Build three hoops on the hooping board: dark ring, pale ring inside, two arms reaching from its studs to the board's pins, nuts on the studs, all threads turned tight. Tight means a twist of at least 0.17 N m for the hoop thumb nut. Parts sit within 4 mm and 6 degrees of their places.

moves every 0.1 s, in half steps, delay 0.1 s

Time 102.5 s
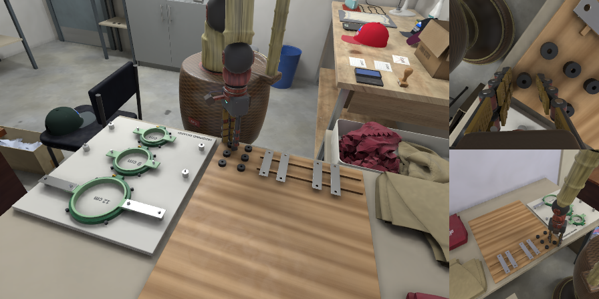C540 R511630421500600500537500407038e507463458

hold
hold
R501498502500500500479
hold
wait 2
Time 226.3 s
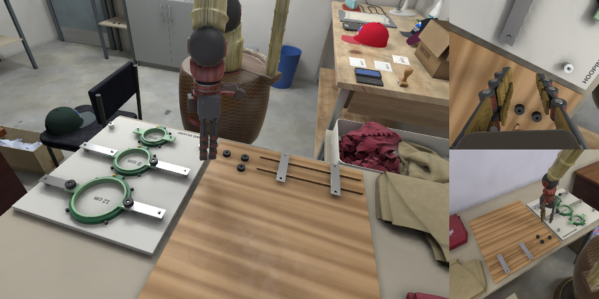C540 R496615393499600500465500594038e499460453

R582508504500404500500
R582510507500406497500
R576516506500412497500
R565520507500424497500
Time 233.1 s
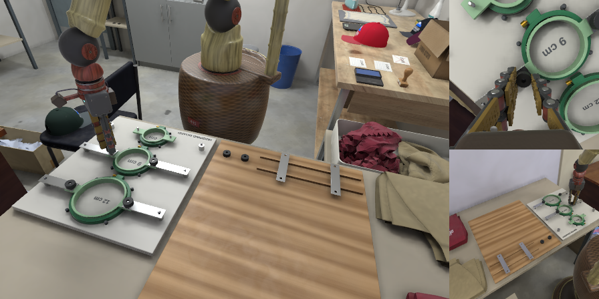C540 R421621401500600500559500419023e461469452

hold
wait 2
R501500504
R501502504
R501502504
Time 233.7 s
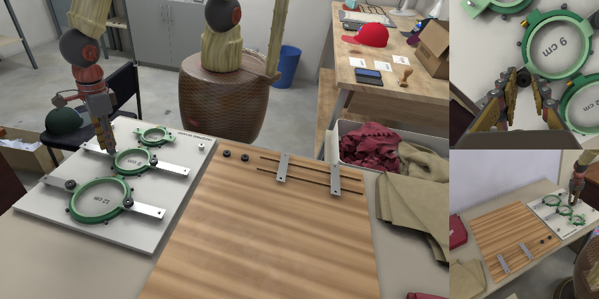C540 R421622401500600500559500419023e461470452

R500500503
hold
R500500503500508500500
R500498503500550500500
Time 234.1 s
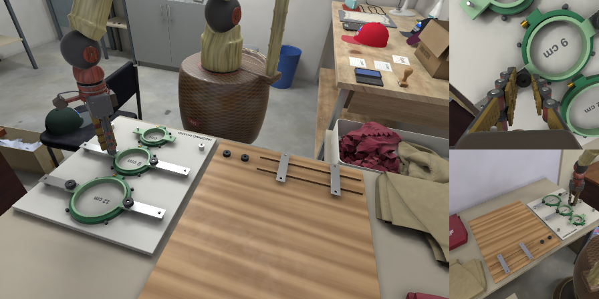C540 R421623401500600500558500418023e460470452

R500498503499596498500
R498498504499624498500
R498498504499628498500
R499498506500628500500
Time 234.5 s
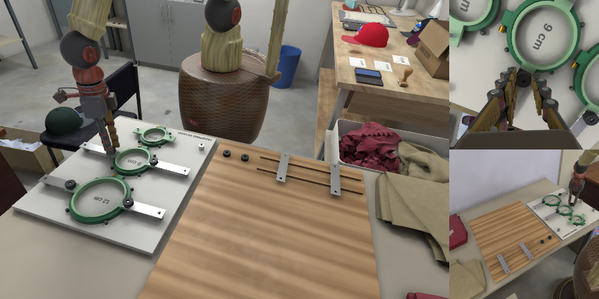C540 R421623401500600500487500401023e460470452

R501498504500630500500
R501498504500630500500
R501498504500630500500
R501498504500630500500
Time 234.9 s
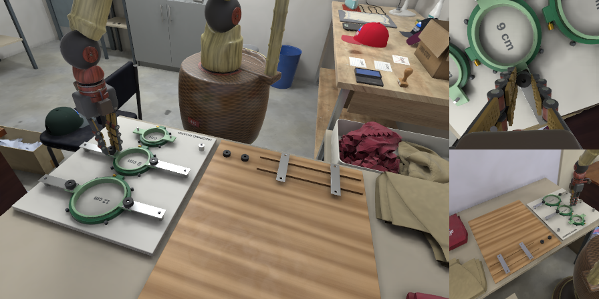C540 R421623401500600500421500439023e460470452

R501498504499630498500
R502498503499630498500
R502498503500630500500
R502498503500628500500
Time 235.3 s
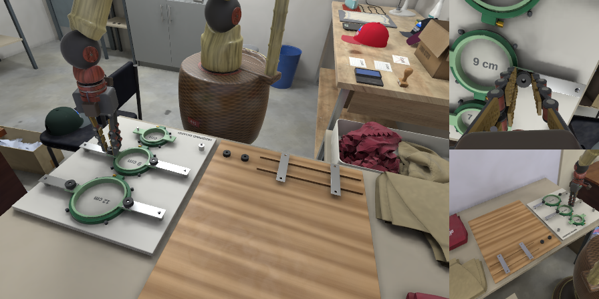C540 R421623402500600500403500524023e461470452

R501498502499628498500
R501498502497630500500
R501498502500630500500
R500498500500630500500
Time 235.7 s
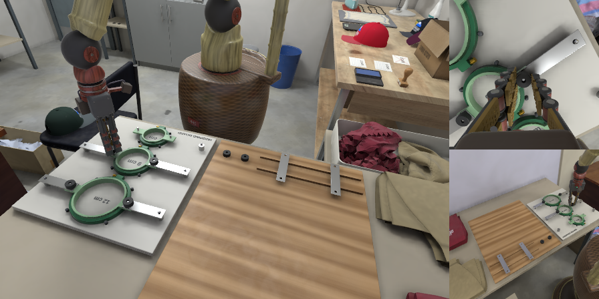C540 R421623402500600500468500595023e461470452

R502498499499630498500
R500498500497630500500
R501498502497630500500
R500498500498630501500
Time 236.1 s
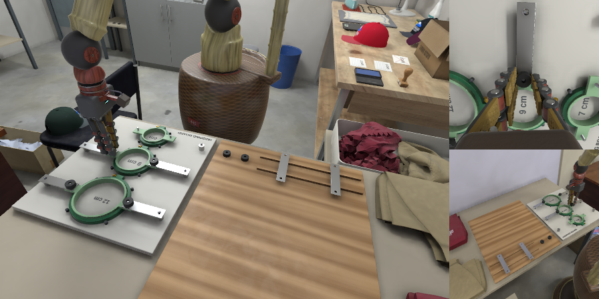C540 R421623401500600500545500590023e461470452

R500496500500630500500
R498496501500630500500
R498496501497620500500
R500496503498580501500
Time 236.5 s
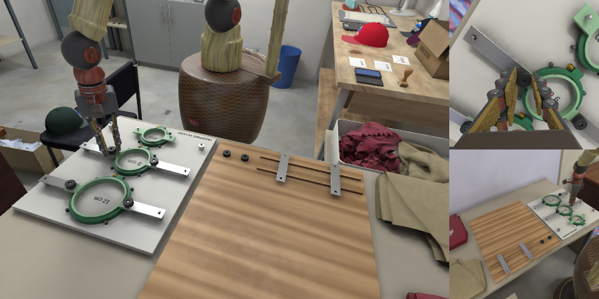C540 R421623401500600500598500521023e461470452

R500496503500534500500
hold
hold
hold
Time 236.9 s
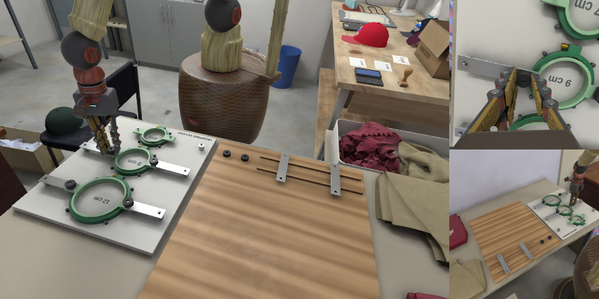C540 R421623401500600500600500497023e461470452

R500496503500500500510
hold
hold
hold
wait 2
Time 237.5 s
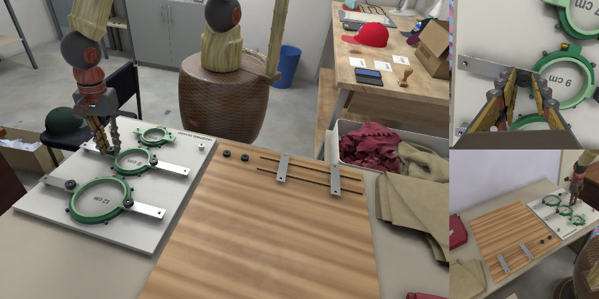C540 R421623401500600500600500497033e461470452

hold
hold
R501498504500472500500
R501498504500426500500
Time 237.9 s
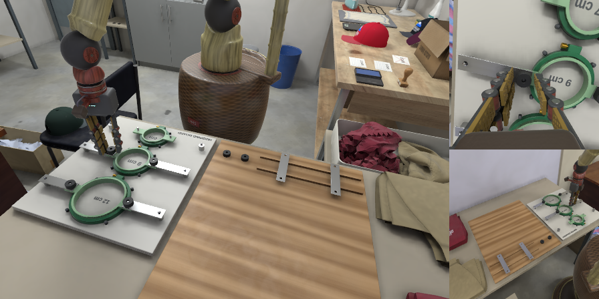C540 R421623401500600500600500502033e461470452

R501498504500388500500
R501496504500372500500
R499496506500370500500
R498496504500370500500
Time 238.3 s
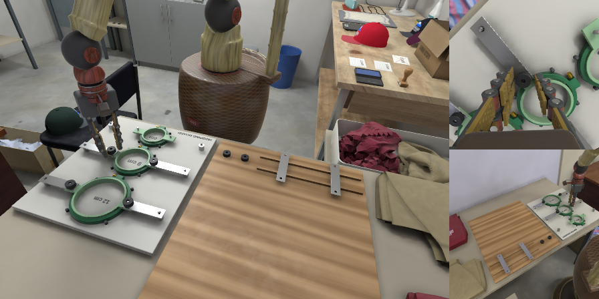C540 R421623402500600500557500582033e461470452

R500498503500370500500
R500498503500370500500
R500498503500372500500
R498496501500372500500
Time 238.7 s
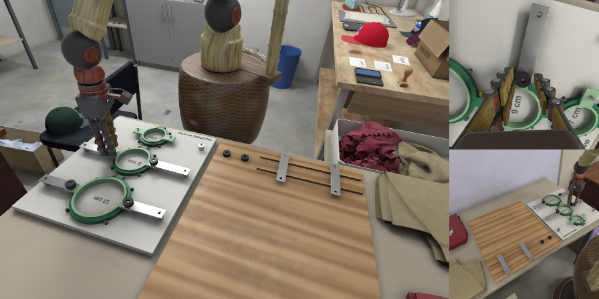C540 R421623402500600500483500599033e461470452

R498496501500370500500
R500498503500370500500
R500498503500370500500
R500498503501370502500
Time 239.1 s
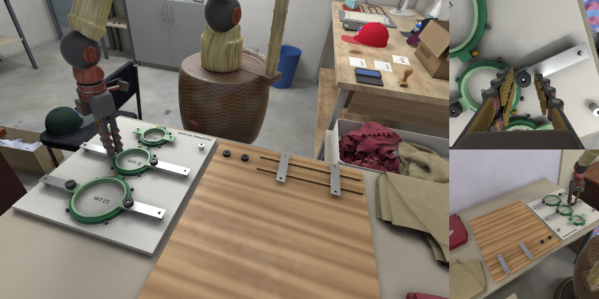C540 R421623401500600500412500548033e460470452

R501496502500370503500
R501496502500370500500
R501496502500372500500
R498496501500372500500
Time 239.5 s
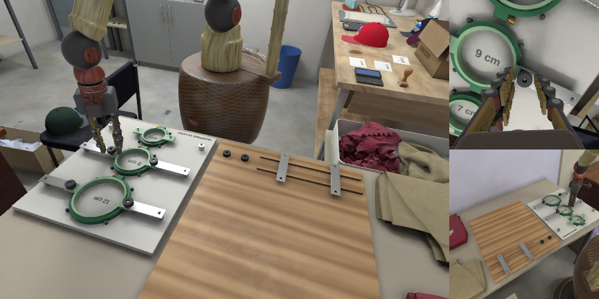C540 R421623401500600500408500462033e461470452

R501498502500370500500
R500496503500370500500
R501498502500370500500
R501496502498370501500
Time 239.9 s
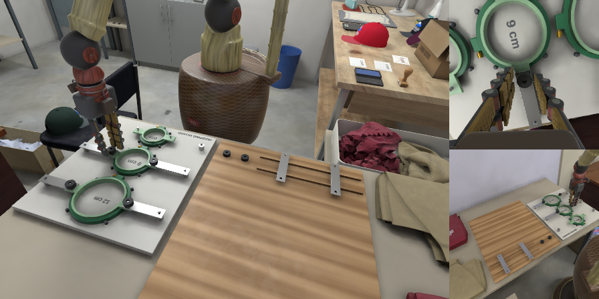C540 R421623401501600500484500401033e461471452

R501498502498370501500
R500496503501370502500
R500496503501398502500
R501496502500446500500
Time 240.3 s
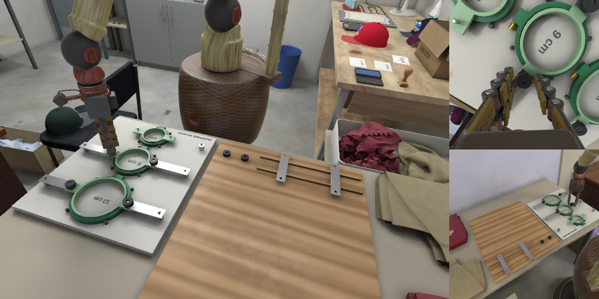C540 R421623401500600500554500416033e461471452

hold
hold
hold
R500496503500500500485
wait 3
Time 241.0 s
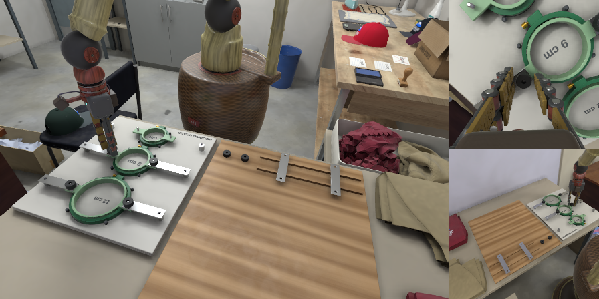C540 R421623401500600500560500420033e461470452

hold
R500498503
Re490496490
hold
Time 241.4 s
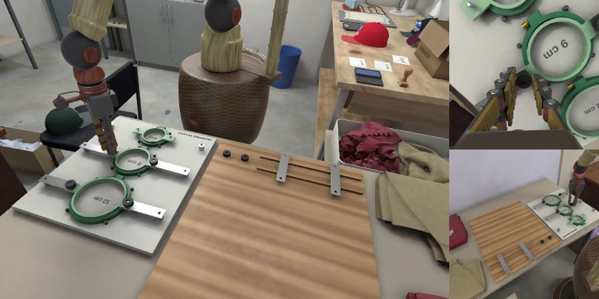C540 R421623401500600500560500420023e461470452

hold
R500498503500500500493
R500498503498526501504
R500498503498574501500
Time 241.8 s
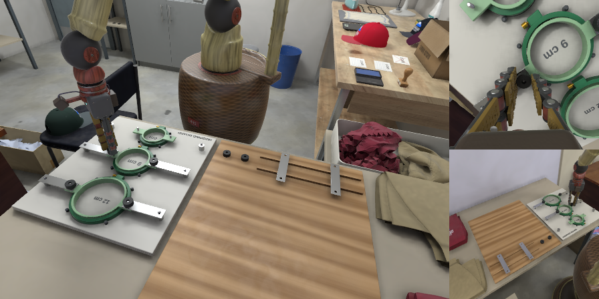C540 R421623401500600500559500419023e461470452

R500498503500612500500
R498498501499628498500
R497498502499630498500
R497498502499630498500
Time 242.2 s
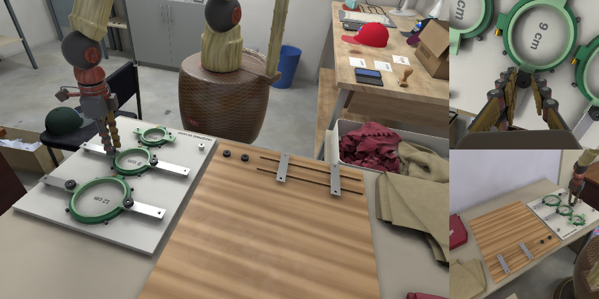C540 R421623401500600500487500401023e461470452

R498498504500630500500
R500498503500630500500
R500498503500630500500
R500498503499630498500
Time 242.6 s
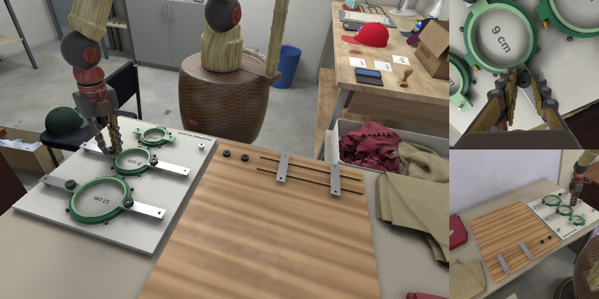C540 R421623401500600500409500458023e460470452

R500498503497628500500
R501498504498628501500
R501498504500630500500
R501498504499630498500
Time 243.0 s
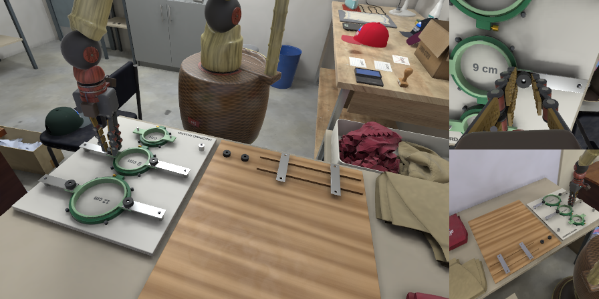C540 R421623401500600500410500544023e461470452

R500498503499630498500
R501498502499630498500
R501498502499630498500
R501498502499630498500
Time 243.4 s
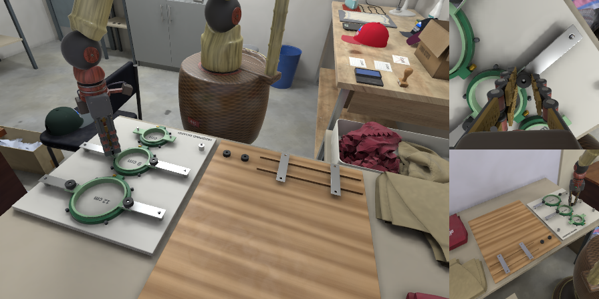C540 R421623401500600500468500595023e461470452

R501498502499630498500
R501498502500630500500
R501498502500630500500
R501498502498628501500
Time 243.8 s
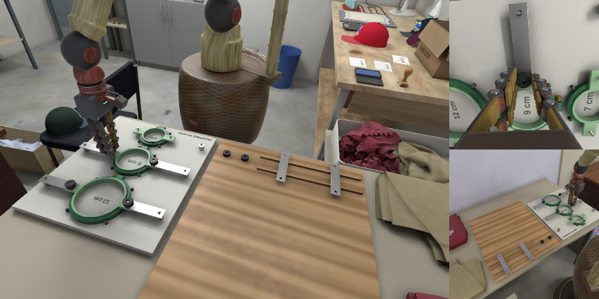C540 R421623401500600500563500578023e461470452

R500498503497628500500
R500496503497630500500
R500496503499604498500
R501496502500556500500
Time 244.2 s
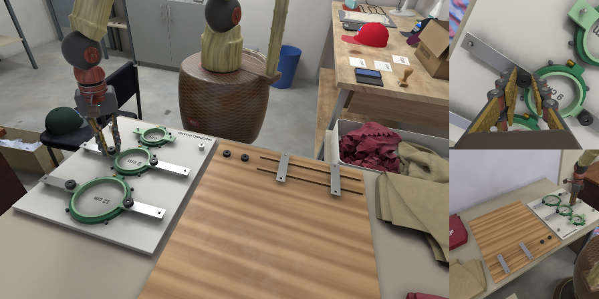C540 R421623401500600500599500511022e461470452

hold
hold
R500496503
hold
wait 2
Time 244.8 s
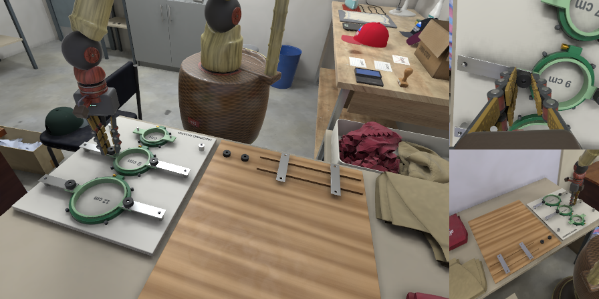C540 R421623401500600500600500497022e461470452

hold
hold
R500496503500500500510
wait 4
R500496503
hold
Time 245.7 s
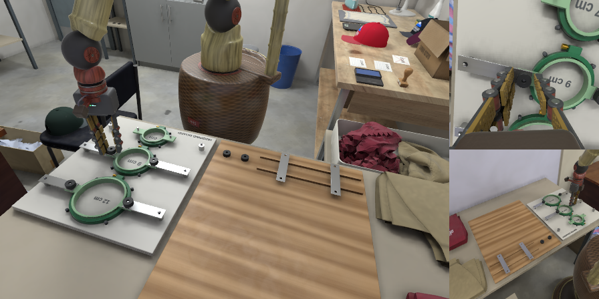C540 R421623401500600500600500497033e461470452

hold
R500496503500474500500
R500496503500426500500
R500498503500386500500
